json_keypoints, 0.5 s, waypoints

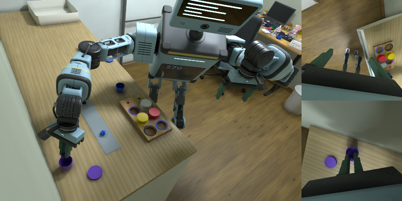R 670 -530 93, 26 -13 -96, -45 -89 0, 13. L 487 112 281, 0 0 -100, 0 -100 0, 110. Base. Camera 1061 -338 791, -70 14 -70, 4 99 16
{"right": {"points": [638.8, -514.1, 208.3, 677.0, -515.4, 93.4, 662.5, -544.5, 93.5]}, "left": {"points": [487.0, 112.4, 401.4, 487.1, 47.2, 281.6, 486.9, 177.2, 281.3]}, "base": [0.0, 0.0, 0.000]}

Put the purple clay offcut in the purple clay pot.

{"right": {"points": [643.2, -515.2, 200.7, 681.5, -518.2, 86.1, 667.8, -545.0, 86.1]}, "left": {"points": [486.5, 112.3, 401.7, 486.6, 47.0, 281.9, 486.4, 177.0, 281.5]}, "base": [0.0, -0.1, 0.000]}
